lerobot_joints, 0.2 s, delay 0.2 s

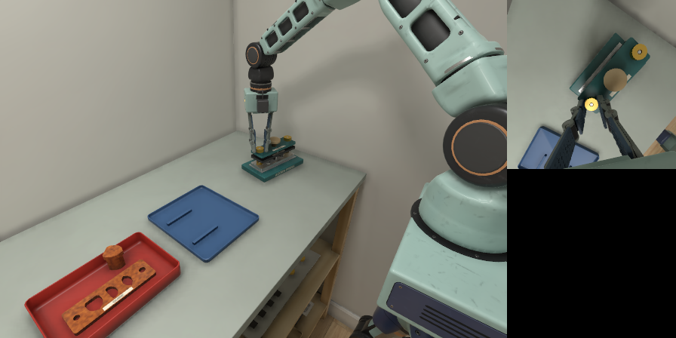R joints 32 49 19 81 -18 54 37, 576 -200 108, -1 0 -100, -71 -70 1, 26. Torso joints 433. Base. Camera 98 471 514, 51 -68 -52, -80 -61 1
{"j1.pos": 32.3, "j2.pos": 48.7, "j3.pos": 19.4, "j4.pos": 80.9, "j5.pos": -18.1, "j6.pos": 54.1, "j7.pos": 37.2, "grip.pos": 19, "t1.pos": 432.8, "forward.pos": 0.0, "left.pos": 0.0, "turn_left.pos": 0.0}

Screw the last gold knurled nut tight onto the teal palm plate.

{"j1.pos": 32.3, "j2.pos": 48.4, "j3.pos": 19.4, "j4.pos": 80.7, "j5.pos": -17.9, "j6.pos": 54.6, "j7.pos": 37.5, "grip.pos": 28, "t1.pos": 433.0, "forward.pos": -0.1, "left.pos": 0.1, "turn_left.pos": 0.0}
